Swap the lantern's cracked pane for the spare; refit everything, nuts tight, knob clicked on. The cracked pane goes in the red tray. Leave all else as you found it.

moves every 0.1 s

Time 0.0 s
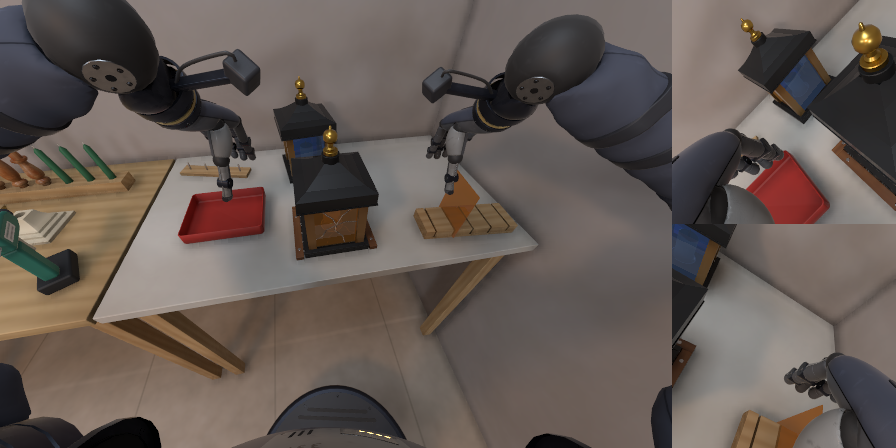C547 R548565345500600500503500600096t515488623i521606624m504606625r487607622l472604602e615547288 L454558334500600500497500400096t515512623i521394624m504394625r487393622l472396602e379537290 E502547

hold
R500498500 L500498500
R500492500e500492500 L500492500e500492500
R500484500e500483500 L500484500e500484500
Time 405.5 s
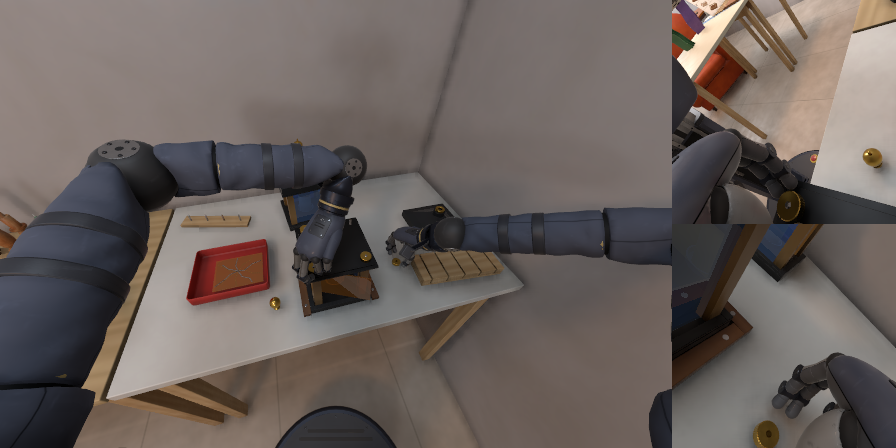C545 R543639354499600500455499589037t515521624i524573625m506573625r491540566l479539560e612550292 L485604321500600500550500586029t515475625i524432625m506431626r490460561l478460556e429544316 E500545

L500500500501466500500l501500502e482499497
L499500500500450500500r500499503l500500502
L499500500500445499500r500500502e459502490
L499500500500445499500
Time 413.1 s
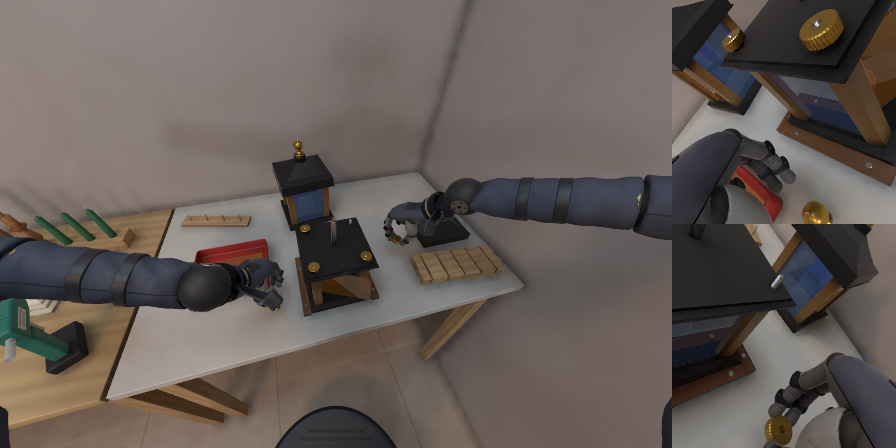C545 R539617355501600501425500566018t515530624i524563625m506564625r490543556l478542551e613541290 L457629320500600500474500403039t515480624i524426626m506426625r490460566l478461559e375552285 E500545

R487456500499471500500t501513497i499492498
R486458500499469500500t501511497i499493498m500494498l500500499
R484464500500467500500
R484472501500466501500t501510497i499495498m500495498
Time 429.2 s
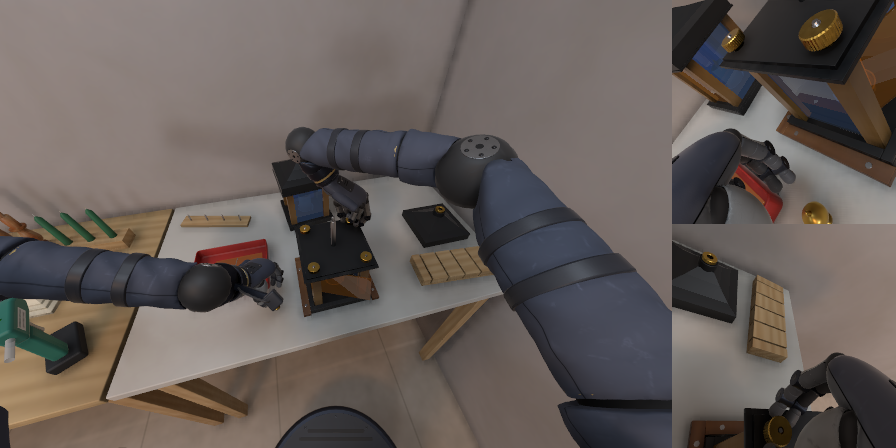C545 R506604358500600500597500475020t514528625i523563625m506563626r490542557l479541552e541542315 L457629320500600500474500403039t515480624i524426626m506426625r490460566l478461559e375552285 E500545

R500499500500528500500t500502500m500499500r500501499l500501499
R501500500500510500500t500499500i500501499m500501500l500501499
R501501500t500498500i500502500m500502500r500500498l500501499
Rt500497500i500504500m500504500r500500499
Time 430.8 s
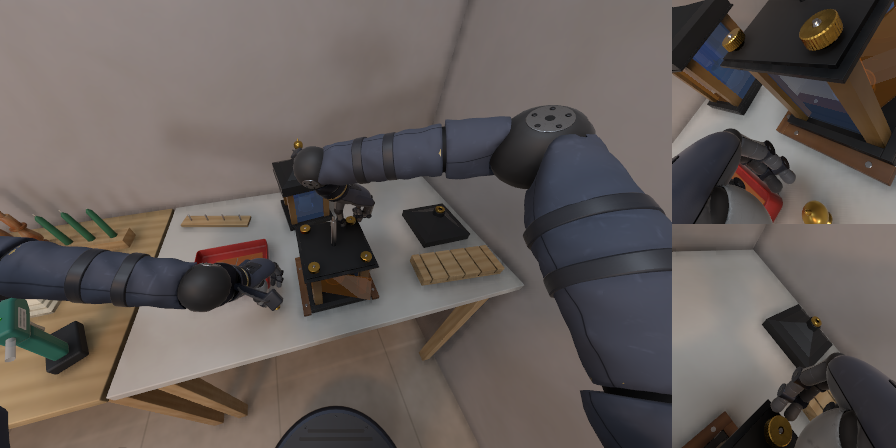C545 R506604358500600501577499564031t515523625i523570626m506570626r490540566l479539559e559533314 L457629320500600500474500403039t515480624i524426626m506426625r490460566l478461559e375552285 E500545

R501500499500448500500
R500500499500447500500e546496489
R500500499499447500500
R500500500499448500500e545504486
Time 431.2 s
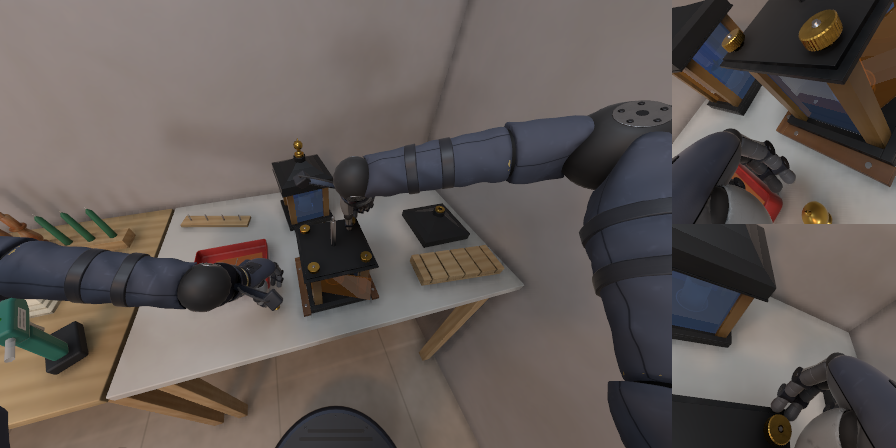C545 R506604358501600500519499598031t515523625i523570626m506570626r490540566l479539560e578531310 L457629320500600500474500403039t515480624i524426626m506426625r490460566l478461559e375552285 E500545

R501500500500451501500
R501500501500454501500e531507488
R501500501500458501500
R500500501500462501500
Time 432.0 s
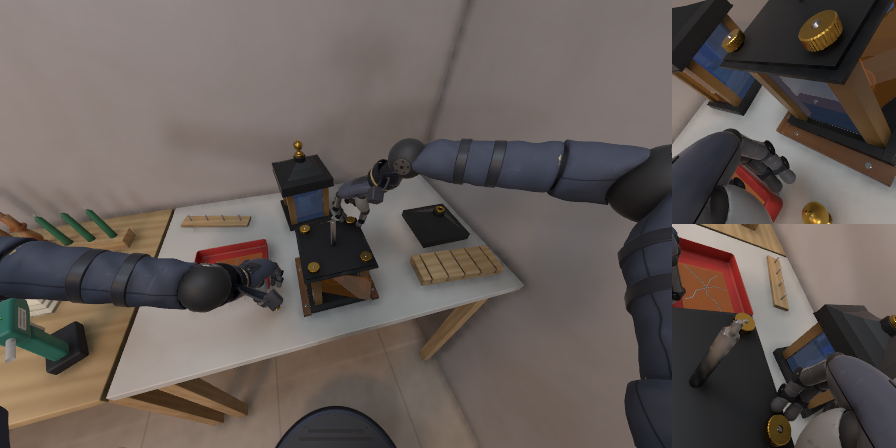C545 R506604358501600501411500545031t515523625i523570626m506570626r490540566l479539560e594541305 L457629320500600500474500403039t515480624i524426626m506426625r490460566l478461559e375552285 E500545

R501501500500462500500e489526510
R500500501500456500500
R500500501500451500500
R499501500500448500500e458514518
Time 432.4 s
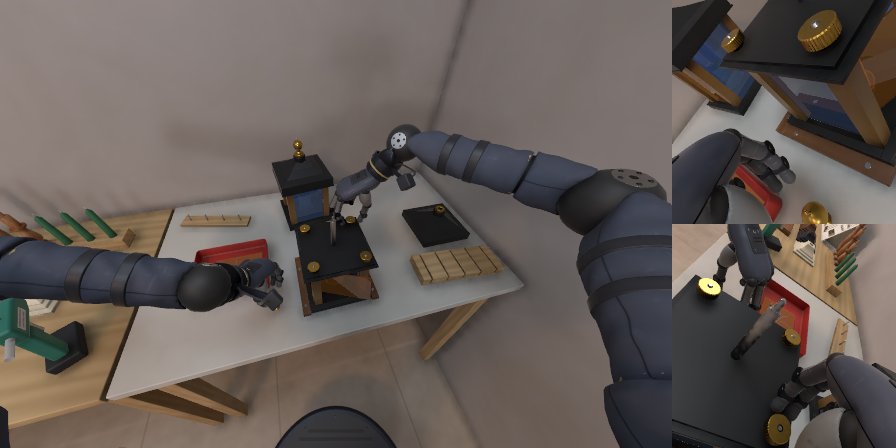C545 R506603358500600501401501485031t515523625i523570626m506570626r490540566l479539560e586552310 L456629320500600500474500403039t515480624i524426626m506426625r490460566l478461559e375551285 E500545

R499501500500447500500
R499500500500447499500
R500500499500447499500
R500500500500447498500e434496507
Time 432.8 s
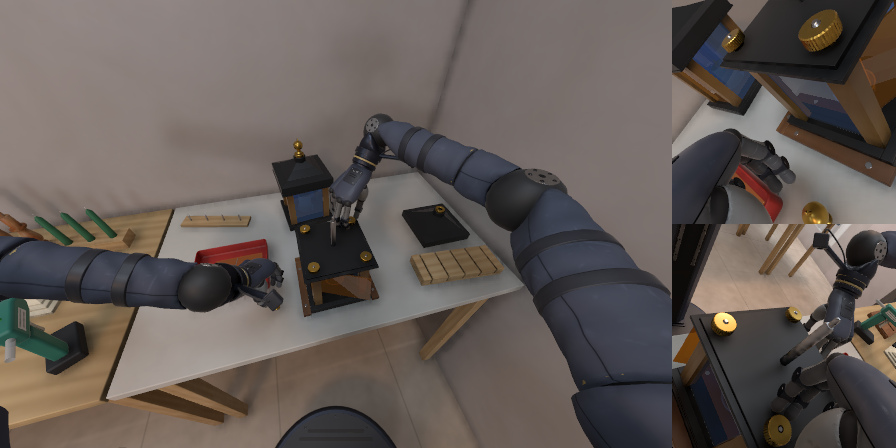C545 R506604358499600500440500420031t515523625i523570626m506570626r490540566l479539560e563555317 L457629320500600500474500403039t515480624i524426626m506426625r490460566l478461559e375552285 E500545

R500500500501453498500t500506500i500494500m500494500
R500499500501464498500e455492499 Le500498500
R501500499500472498500t500506500e465487496
R501500500501476498500t501512497i500495498m500496498r500500499l500500499e468479496
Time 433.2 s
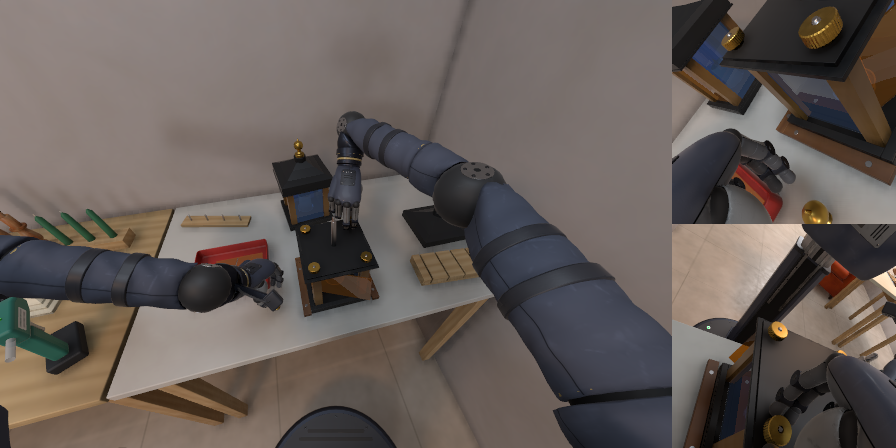C545 R506604358499600500492500400022t515527625i523564626m506564626r490540566l479539560e543551317 L457629320500600500474500403039t515480624i524426626m506426625r490460566l478461559e375551285 E500545

R501499501501479499500t502520493i499492497m500493496r500500497l500500497e473482495
R500499500501487500500t501517494m500494497l501500497
R500499499500495500500t500515496i499492498m500493498r500500497
Rt500519494i498489497m500491497r500500497l501501498
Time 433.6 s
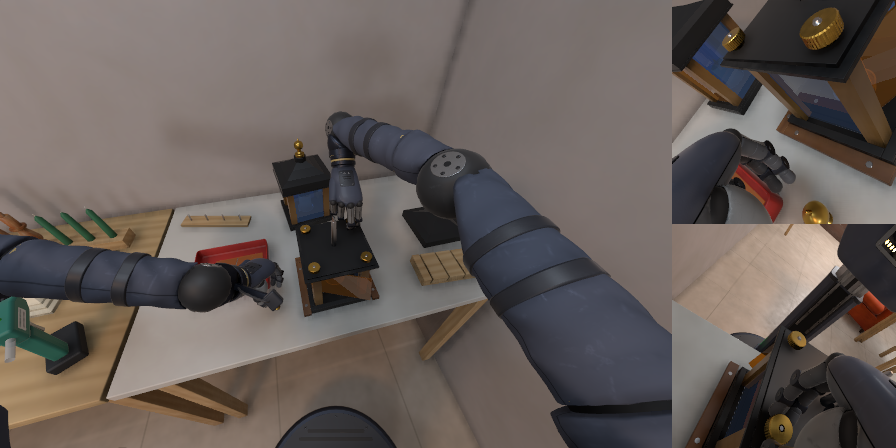C545 R506604358500600501513501401018t517530624i524563625m506563624r490540563l479540557e537547315 L457629320500600500474500403039t515480624i524426626m506426625r490460566l478461559e375551285 E500545

Rt500522492i498488496m499490496l500500498
Rt500520493i499490497m500491496r500500497l500500498
R500499500t500515495i499493498m500494498r500500497l500500498
R500499500500513500500t499512497i499495499m500496499l500501498
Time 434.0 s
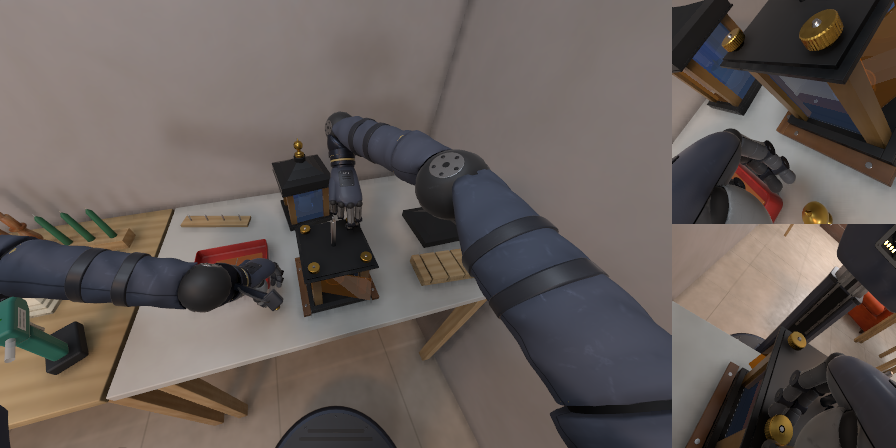C545 R506604358500600500513500401018t516530624i524562625m506563625r490540559l479540554e536547315 L457629320500600500474500403039t515480624i524426626m506426625r490460566l478461559e375551285 E500545

R501499499500534500500t499510498i499496499m500497499r500501498l500501498e535502506
R501499500500549500500t499508498i499496499l500501498
R501499500500553501500t500507498i499497499m500498499e565501503
R500499500501553501500t501505499i500498499m500498499r499502499
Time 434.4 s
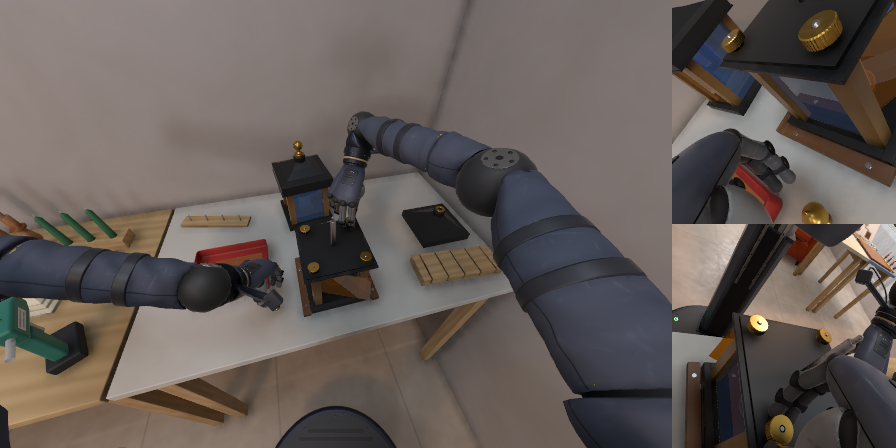C545 R506604358501600500453500412019t514530624i524563625m506564625r491541557l478541552e556547317 L456629320500600500474500403039t515480624i524426626m506426625r490460566l478461559e375551285 E500545

R500499500501553501500t502503499m500498499r499501501l500500501
R500499500500553501500t502504499m500497499r500500502l500499502
R500499500500554501500t501507498i499496499m500495498e552484483
R500499500500553501500t501512497i498494499m500494498r500500499l501500500
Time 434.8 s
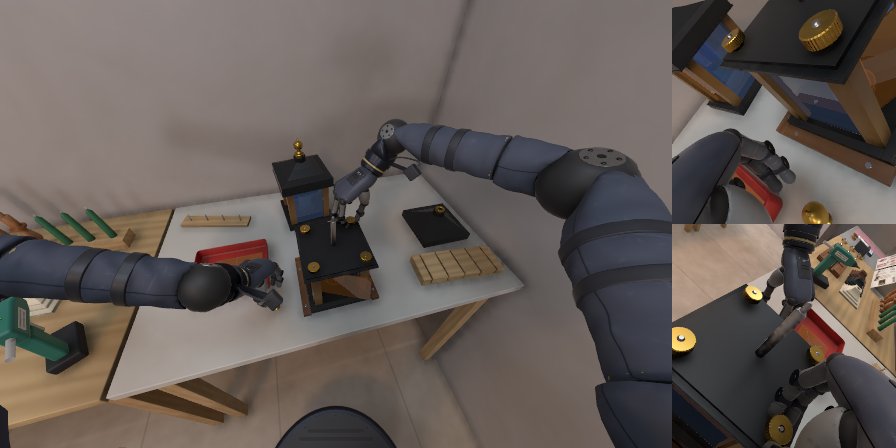C545 R506604358501600500405501470019t515529624i524563625m507564625r490542559l478540553e580544312 L456629320500600500474500403039t515480624i524426626m506426625r490460566l478461559e375551285 E500545

R500499500501552501500t502515496i498493498m499492497l500501498e530467481
R500499500501548501500t502516496i498492498
R500499500501544501500t502514496m499493497r500501498e496448485
R499499501500540500500t501510497i499495498m500496498
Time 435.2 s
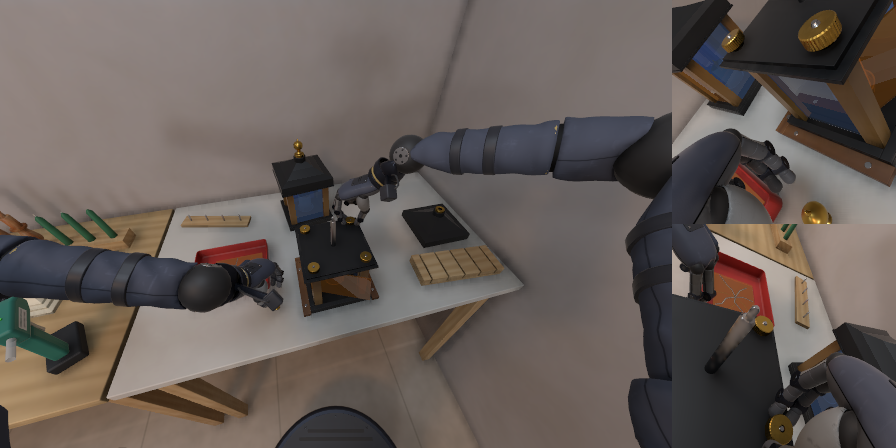C545 R506604358500600500408500539018t515530624i523563625m506563625r490542557l478541552e587527305 L456629320500600500474500403039t515480624i524426626m506426625r490460566l478461559e375551285 E500545

R499499501500532500500t501507498i500496499m500497499e461441487
R500499501500523500500t501506498i500497499m501498499
R501499501500519500500t501508498m500497499e466468490
R501499500500518500500t501510498i499496499m500496499e477481493
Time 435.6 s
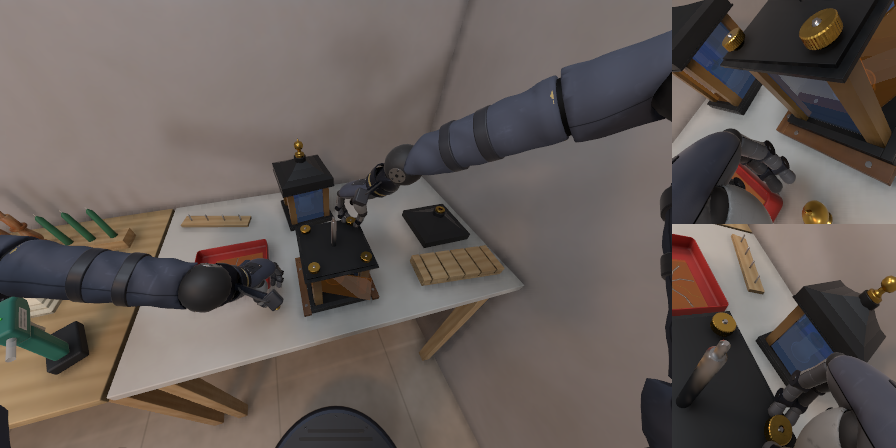C545 R506604358501600500429500570019t515529624i524563625m506564625r490543556l478541551e573508300 L457629320500600500474500403039t515480624i524426626m506426625r490460566l478461559e375551285 E500545

R501499500500517500500t501512497i499494498m500495498e486489496
R501499500500517500500t501512497m500494498e489493497
R501500500500522500500t501510497i499494498m500495498e494498500
R500500500500530500500t501508498i499495499e502508505
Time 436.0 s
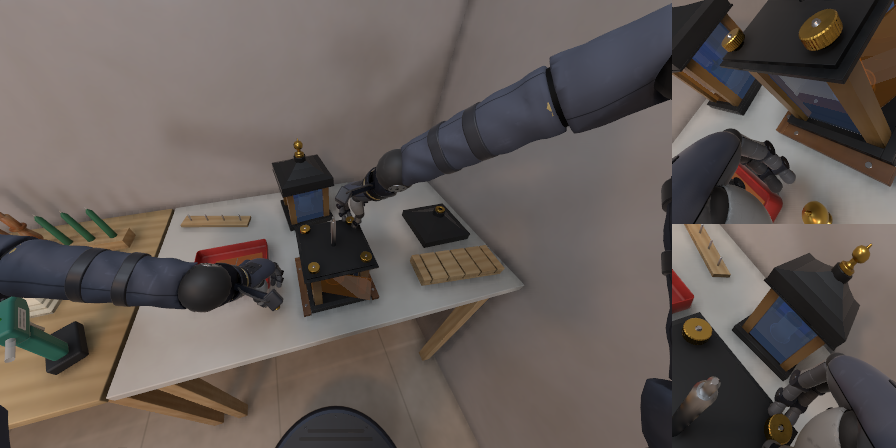C545 R506604358501600500450501587018t515530624i524563625m506564625r490543556l478541551e568505299 L457629320500600500474500403039t515480624i524426626m506426625r490460566l478461559e375551285 E500545

R500499501501535500500t501507498i499496499m500497499e506516510
R500499501501540500500m500496499e503523515
R500499501500547500500e497530520
R500500501500551500500t501507499m500497499e490539524
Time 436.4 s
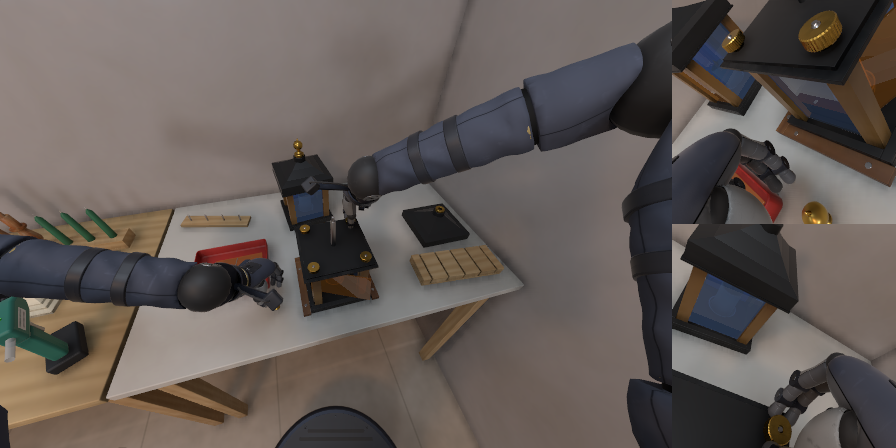C545 R506604358500600500507500600019t515529624i524563625m506563625r490543556l478541551e568514305 L456629320500600500474500403039t515480624i524426626m506426625r490460566l478461559e375551285 E500545

R501500500500553500500r500500501e481538522
R501500500500553500500i499497499l501500501 L500500500
R501500500500553500500t501507498i499498499m500499499
R500500500500553499500t501506499i499499500r500499502l501499502
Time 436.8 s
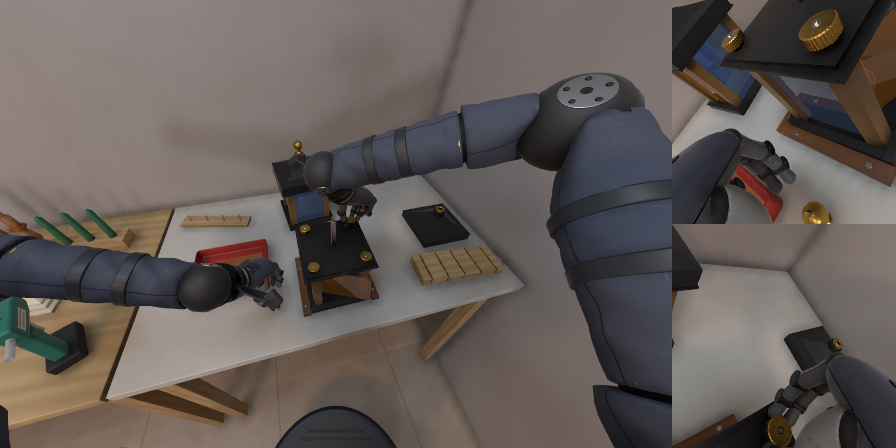C545 R506604358499600501575500566020t515528625i524562625m507563625r490543557l478541552e557526312 L457629320500600500474500403039t515480624i524426626m506426625r490460566l478461559e375551285 E500545

R500500500499553499500t501505499r500499503l500499502
R500499500499553500500t502505499l500499502e470529507
R500499500500553501500e479541508
R501501499500553500500m500499500r500500501l501500501e477533504
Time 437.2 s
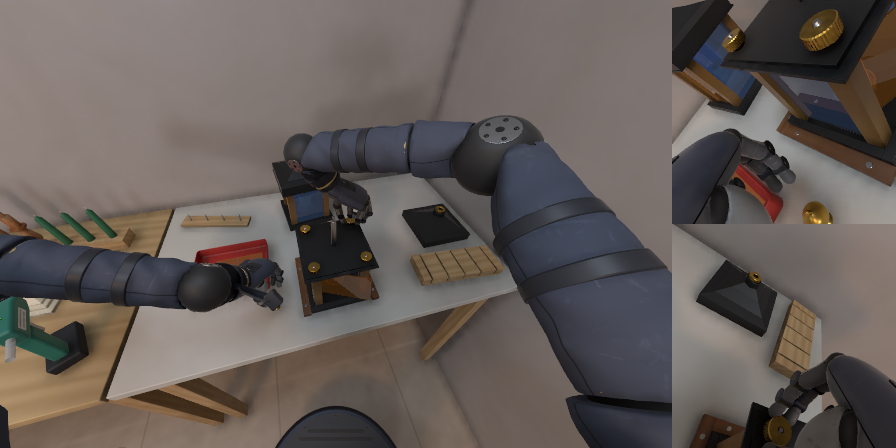C545 R506603358500600501600500494020t515528625i523563626m507565625r490542560l478540554e545539315 L457629320500600500474500403039t515480624i524426626m506426625r490460566l478461559e375551285 E500545

R501501499499553500500t501503499e471512498
R500500499500539500500t500502500i500499500m499500500l500500501e476500497
R500500500501518500500t500501500i500501500m500501500r500500499l499500500
Rt500499500i500502500m500502500
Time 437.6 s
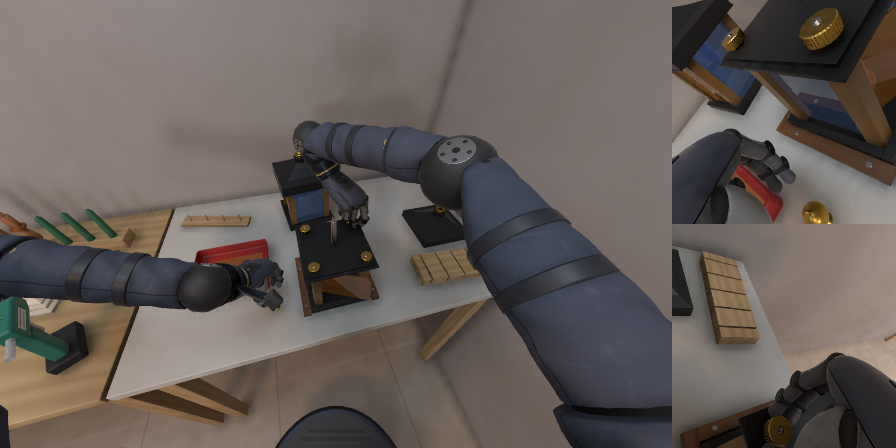C545 R506604358500600501582500443021t515528625i524563626m506565625r490542561l478540555e537542315 L457629320500600500474500403039t515480624i524426626m506426625r490460566l478461559e375551285 E500545

Rt500497500i500503500m501503500l500500499
Rt500496500i500504500m500505500
Rt500496500i500505500r500500502l501500501
R500500500t500498500r500499504l501499503
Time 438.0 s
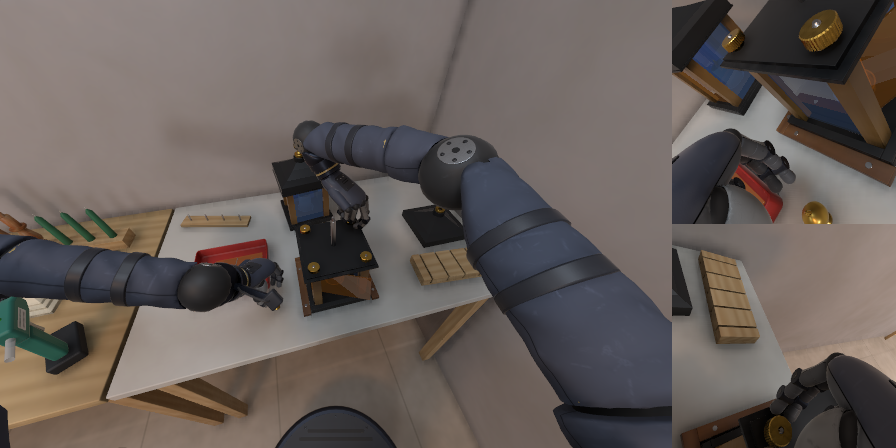C545 R506604358500600501582500443030t515524625i523568626m506569625r490541560l478540554e536542315 L457629320500600500474500403039t515480624i524426626m506426625r490460566l478461559e375551285 E500545

Rr500499505l501498503
Rr500499503l500499503
Rt500501499r500500502l500500502
R500500499499487500500e507500501
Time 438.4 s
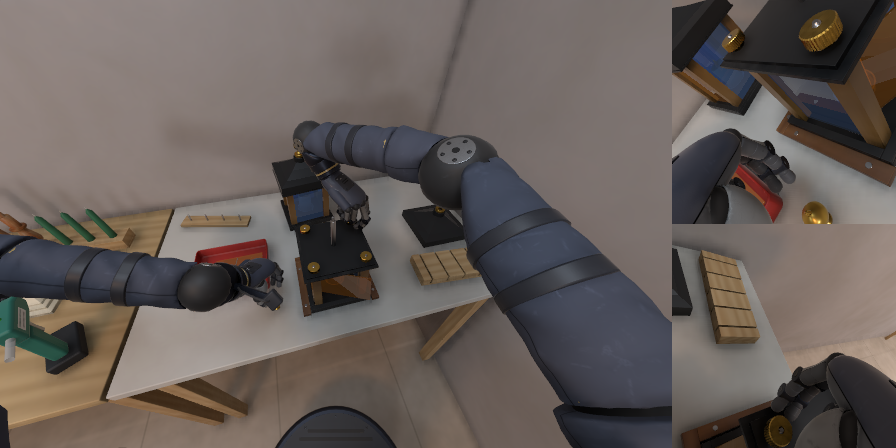C545 R506604358500600501582500443032t515523625i523570626m506570625r491540565l479539558e536542315 L457629320500600500474500403039t515480624i524426626m506426625r490460566l478461559e375551285 E500545

R501501499499466500500r500500501l500500501e520501504
R501500500500451500500e528499505
R500499500501447500500e528485501
R500499500501448500500e528475497
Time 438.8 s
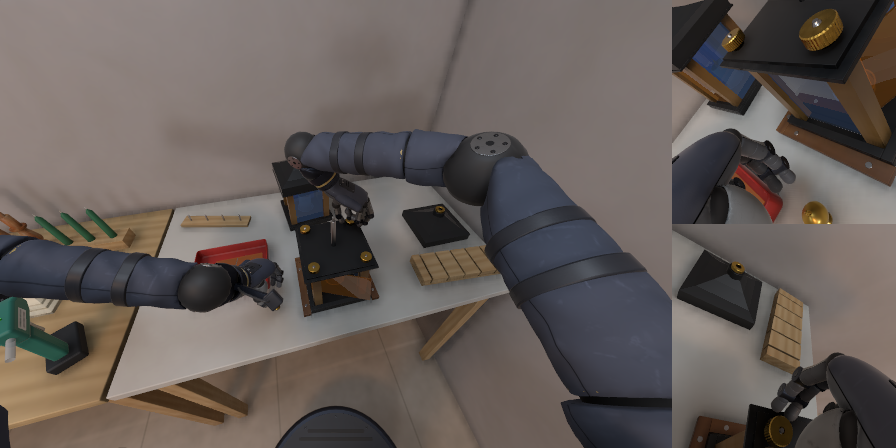C545 R506604358500600500600500502031t515524624i523570626m506570625r491540566l478539559e546540316 L456629320500600500474500403039t515480624i524426626m506426625r490460566l478461559e375551285 E500545

R500499499500448499500
R500500499499447499500
R500500500499448500500
R501500500500448501500
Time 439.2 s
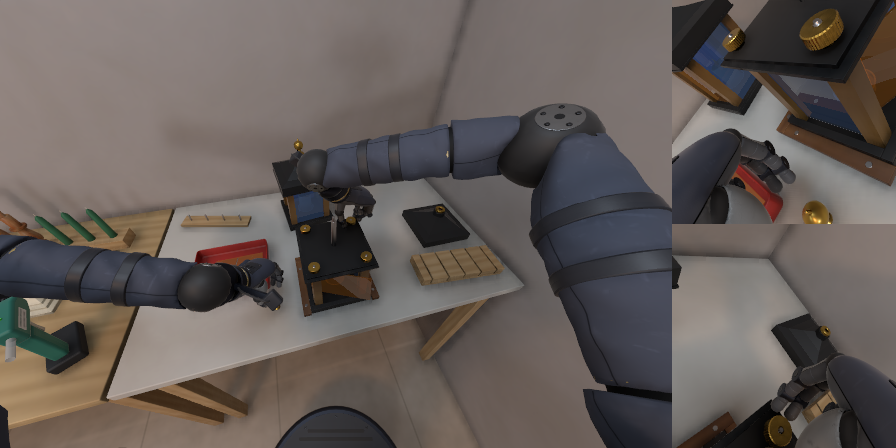C545 R506604358501600500570500571031t515524624i523570626m506570625r491540566l478539559e561532314 L457629320500600500474500403039t515480624i524426626m506426625r490460566l478461559e375551285 E500545

R501500499500448501500
R500500499500447500500e547498488
R500500500500447500500
R500500500500450500500
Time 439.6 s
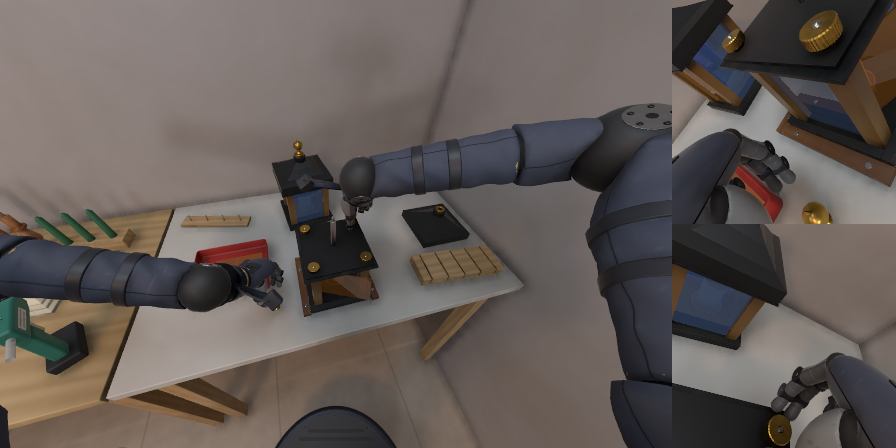C545 R506604358501600500500500600031t515524624i523570626m506570625r491540566l478539559e580532309 L457629320500600500474500403039t515480624i524426626m506426625r490460566l478461559e375551285 E500545

R501500500500453501500e534507487
R501500500500456501500
R501499501500461501500
R500500501499464501500
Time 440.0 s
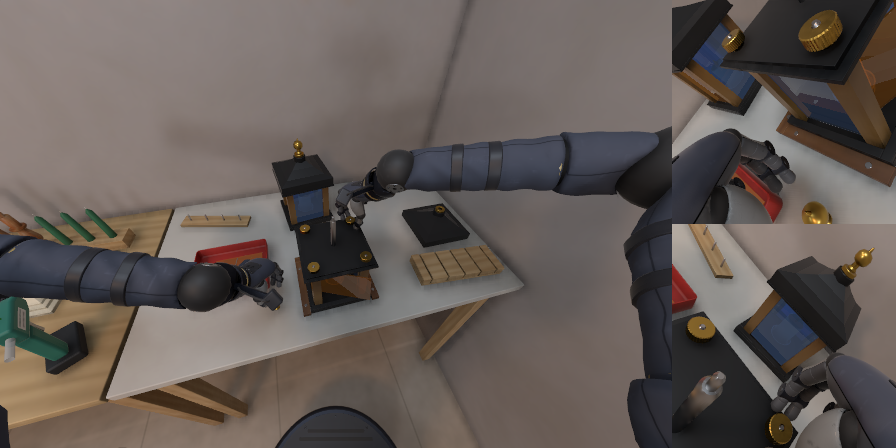C545 R506604358501600501439500579031t515524624i523570626m506570625r491540566l478539559e592535305 L456629320500600500474500403039t515480624i524426626m506426625r490460566l478461559e375551285 E500545

R500500502499466500500
R500501502500466500500e503516502
R501500501500466500500
R500500500500465500500
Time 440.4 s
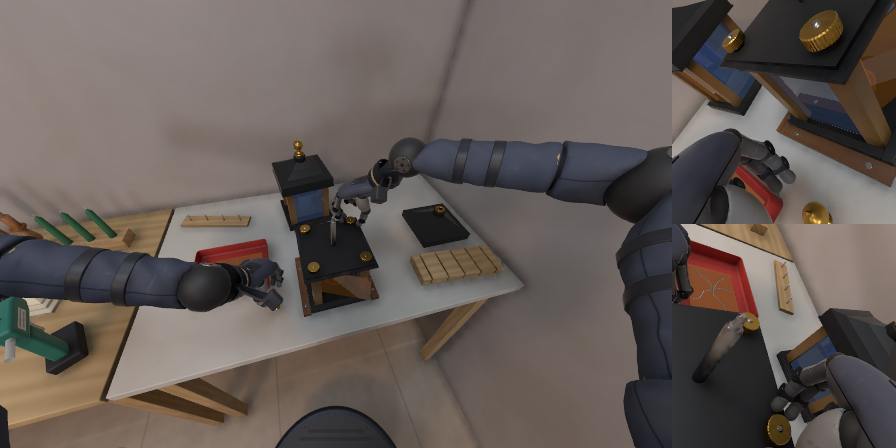C545 R506604358501600500409501541031t515524624i523570626m506570625r491540566l478539559e593542306 L457629320500600500474500403039t515480624i524426626m506426625r490460566l478461559e375551285 E500545

R500500500500459500500
R500501500500454500500e475523515
R500501500500450500500
R499500500500448500500
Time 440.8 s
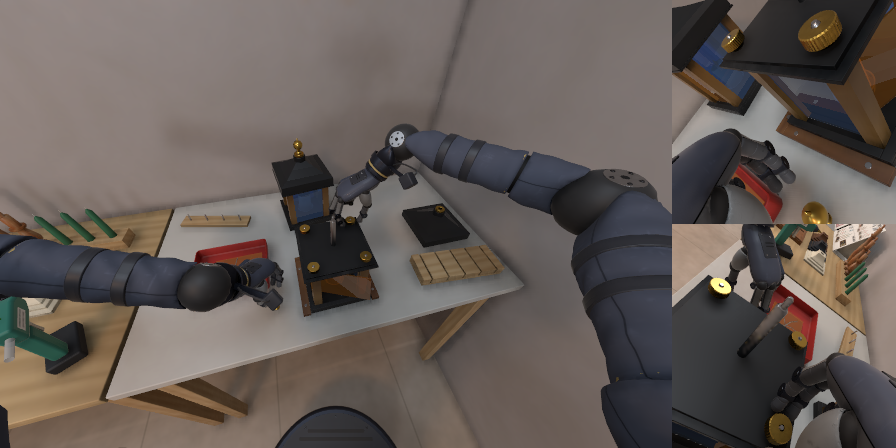C545 R506604358500600501403501477031t515524624i523570626m506570625r491540566l478539559e584552311 L456629320500600500474500403039t515480624i524426626m506426625r490460566l478461559e375551285 E500545

R499500500500447500500e446507517
R500500500500447499500
R500500500500447499500
R500500500500448498500t500502500i500496500m500497500
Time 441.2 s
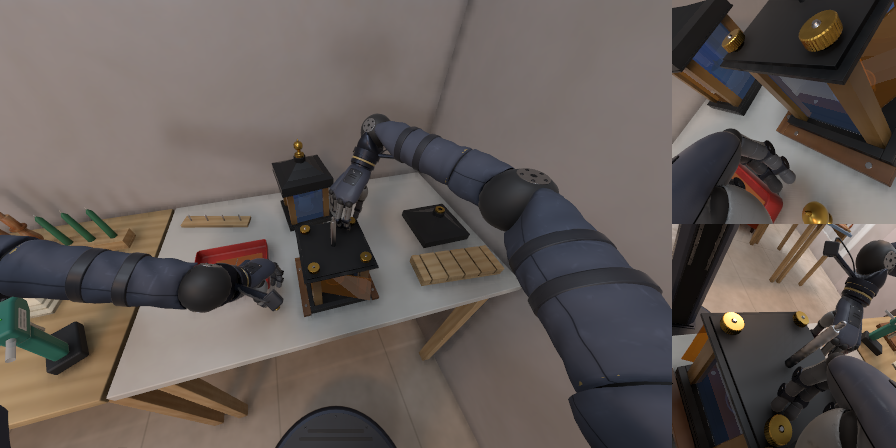C545 R506604358499600500446499416031t515524624i523570626m506570625r491540566l478539559e560555317 L457629320500600500474500403039t515480624i524426626m506426625r490460566l478461559e375551285 E500545

R500500500501457498500t500504500i500494500m500495500e446494500
R500500499501468498500i500494500m500495500e460487498
R501500500501474498500t500503500m500496500e468482495
R501500500501475499500i500498499m500499499e469480495
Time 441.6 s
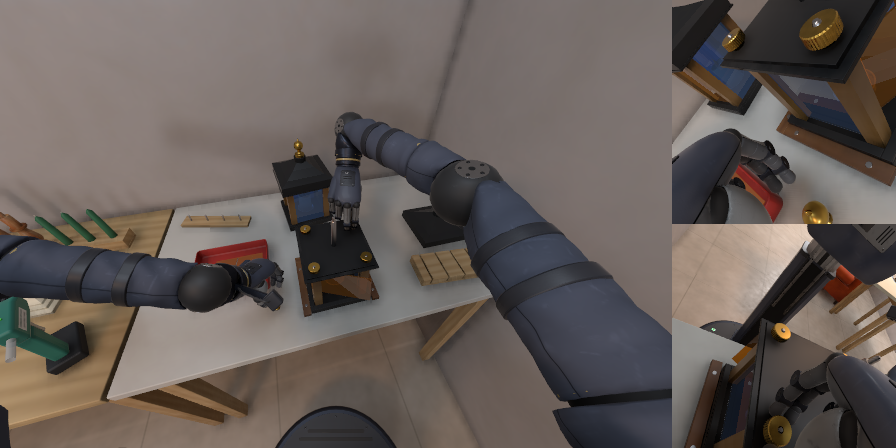C545 R506604358500600500496500400023t515527624i523564626m506565625r491540566l478539559e542550317 L457629320500600500474500403039t515480624i524426626m506426625r490460566l478461559e375551285 E500545

R501499501501482499500t502522493i499489496m499490496r499500498l501501499
R500499501500492500500t504538482i497481492m499483491r500500497l501500497e489494497
R501500500500498500500t505541479i497478491m499481491r500500497l501500497
Rt504538482r500500497l501500497
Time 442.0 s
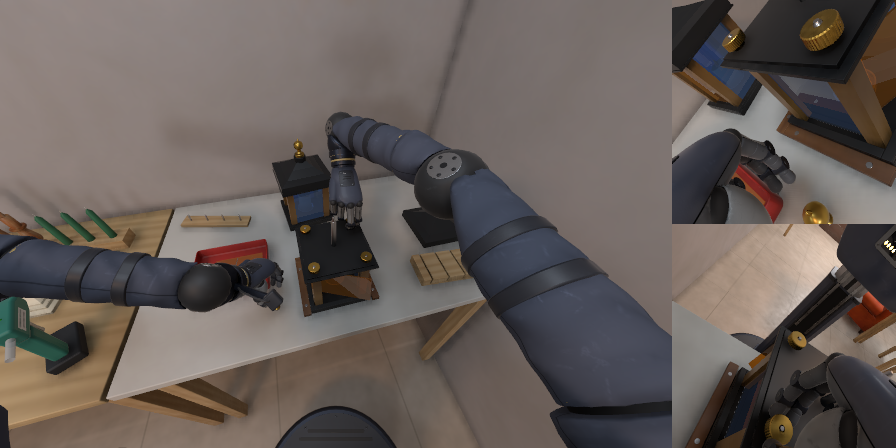C545 R506604358500600500513500401016t516531623i524562625m506562624r490540563l479539557e536547315 L457629320500600500474500403039t515480624i524426626m506426625r490460566l478461559e375551285 E500545

Rt503534484i497480492m500483492r500500497l501501498
Rt503529488i496485495m500487495r500500497l500500498
R500499500500513500500t502522492i496489497m500491497r500500497l500500498
R500500500500534500500t501514496i497493498m499494498l500500498e534506506
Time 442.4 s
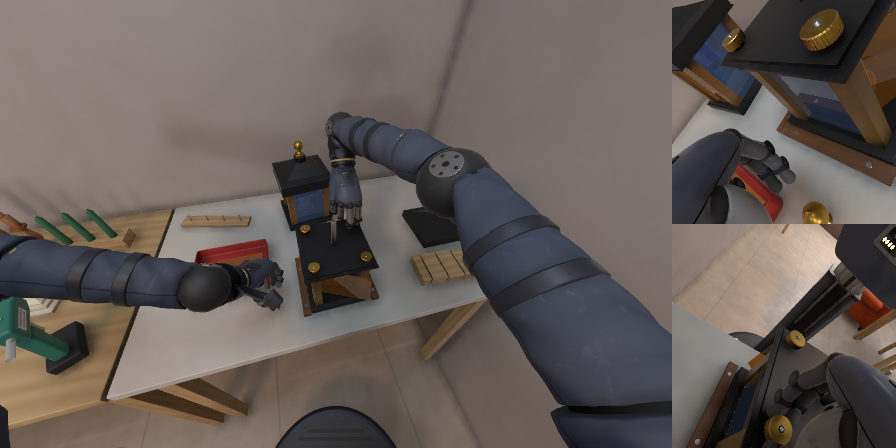C545 R506604358500600501506500400017t515530624i524562625m506562625r490540560l479539554e538546316 L457629320500600500474500403039t515480624i524426626m506426625r490460566l478461559e375551285 E500545

R501500500500549500500t501509498i498494499m500496499r500501497l500501498
R501500500500553501500t500506498i499496498m500498499l500501498
R500500500500553501500t501504499i499497499m501498499e568500496
R500499500501553501500t501502499m500499499r499502500l500501500
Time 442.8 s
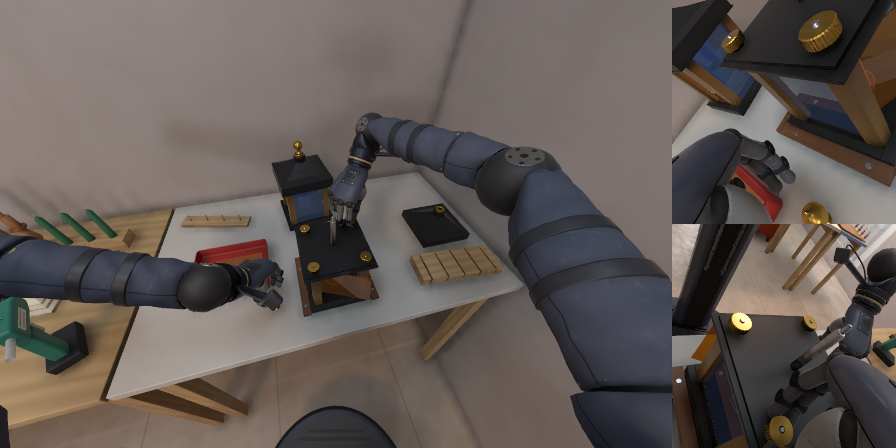C545 R506604358501600500445501416019t514529624i524562625m506563625r491541557l479540552e562547317 L456629320500600500474500403039t515480624i524426626m506426625r490460566l478461559e375551285 E500545

R500499501501553501500t502505499i499496499m500497499r499501501l500501501
R501499501500554501500t502512497i499493498m500494498e553483482
R501500501500553501500t502520493i498489496m500490496
R500500500501552501500t502524491i498486495m499489495r500501499l500500499e531468481
